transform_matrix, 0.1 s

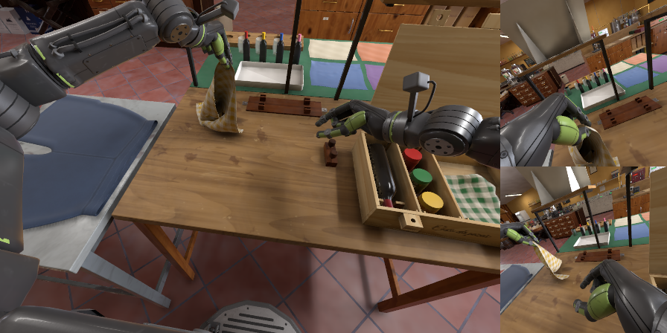R 514 -100 195, 0 82 -58, 100 -1 -1, 11, tips 15 28 124, 16 66 126, 6 43 74, -10 40 66, -22 39 60. L 667 152 263, 29 -26 -92, -96 -8 -28, 0, tips 14 -40 125, 21 -51 126, 6 -45 63, -10 -43 56, -22 -42 51. Base. Head 8 50. Camera 99 10 529, 63 9 -77, 14 -99 0
right matrix: 0.010 1.000 0.004 0.514 0.576 -0.009 0.817 -0.100 0.817 -0.006 -0.576 0.195; gripper: 0.011; thumb: 0.015 0.028 0.124; index: 0.016 0.066 0.126; middle: 0.006 0.043 0.074; ring: -0.010 0.040 0.066; little: -0.022 0.039 0.060
left matrix: 0.000 -0.957 0.289 0.667 -0.963 -0.078 -0.258 0.152 0.269 -0.279 -0.922 0.263; gripper: 0.000; thumb: 0.014 -0.040 0.125; index: 0.021 -0.051 0.126; middle: 0.006 -0.045 0.063; ring: -0.010 -0.043 0.056; little: -0.022 -0.042 0.051
base: 0.000 0.000 0.000
head: 0.141 0.873

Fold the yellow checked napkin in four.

right matrix: 0.011 1.000 0.004 0.514 0.576 -0.009 0.817 -0.100 0.817 -0.007 -0.576 0.195; gripper: 0.012; thumb: 0.015 0.029 0.125; index: 0.016 0.065 0.125; ring: -0.010 0.041 0.066; little: -0.021 0.039 0.059
left matrix: -0.009 -0.972 0.235 0.647 -0.936 -0.074 -0.344 0.147 0.351 -0.223 -0.909 0.293; gripper: 0.001; thumb: 0.017 -0.059 0.118; index: 0.019 -0.034 0.118; little: -0.021 -0.042 0.051
head: 0.142 0.873
